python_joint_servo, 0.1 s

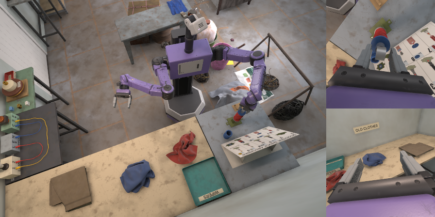R joints 99 -11 -95 136 -75 145 -154, 385 -561 319, 97 -24 -10, -24 -97 4, 94. L joints 122 46 70 81 70 119 130, 559 286 241, 0 0 -100, 66 75 0, 46. Torso joints 679. Base. Camera 995 -277 1488, -41 0 -91, 17 98 -8
right.servo_j([1.727, -0.185, -1.662, 2.375, -1.312, 2.527, -2.680])
right.gripper.move(0.094)
left.servo_j([2.123, 0.809, 1.214, 1.414, 1.221, 2.076, 2.269])
left.gripper.move(0.046)
torso.move(0.679)
base.move(0.000, 0.000, 0.000)

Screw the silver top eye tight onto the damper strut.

left.servo_j([2.124, 0.810, 1.214, 1.414, 1.221, 2.078, 2.273])
